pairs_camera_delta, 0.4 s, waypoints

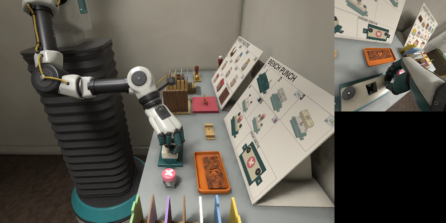R 14 108 628, 7 88 48, 64 33 -69, 15, tips 15 32 124, 25 63 126, 6 61 125, -10 43 56, -22 42 51. Base. Camera 460, -7 -88 -47

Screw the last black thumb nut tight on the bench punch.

position x=+2 y=+0 z=+0 rotation rx=+3.2 ry=+46.4 rz=+25.2 grip=-14 thumb thumb_x=+2 thumb_y=+14 thumb_z=-5 index index_x=-2 index_y=-9 index_z=-4 middle middle_x=+0 middle_y=-6 middle_z=-2 ring ring_x=+0 ring_y=+0 ring_z=+0 little little_x=+0 little_y=+0 little_z=+0 | base forward=+0 left=+1 turn_left=+0.0
